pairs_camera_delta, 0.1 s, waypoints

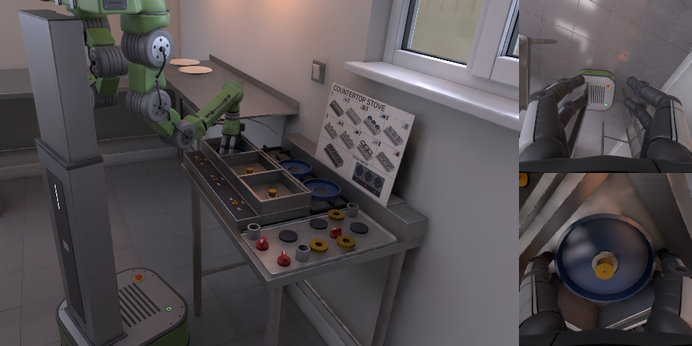R -115 -80 1713, -5 90 43, 22 -41 89, 126, tips 18 -81 142, 18 81 143, -18 81 143, -18 -81 143. L -783 -236 1811, -5 90 43, 69 -28 67, 60, tips 18 38 147, 18 -38 146, -18 -38 146, -18 38 146. Base. Camera 728, 5 -90 -43

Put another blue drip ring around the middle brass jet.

R: position x=+2 y=-27 z=-13 thumb thumb_x=+0 thumb_y=-2 thumb_z=-1 index index_x=+0 index_y=+2 index_z=-2 middle middle_x=+0 middle_y=+2 middle_z=-2 ring ring_x=+0 ring_y=-2 ring_z=-2 | L: position x=+0 y=-1 z=+0 rotation rx=+0.0 ry=+0.1 rz=+0.0 grip=+1 thumb thumb_x=+0 thumb_y=+0 thumb_z=+0 index index_x=+0 index_y=-1 index_z=+1 middle middle_x=+0 middle_y=-1 middle_z=+1 ring ring_x=+0 ring_y=+1 ring_z=+1 | base forward=+0 left=+0 turn_left=+0.0
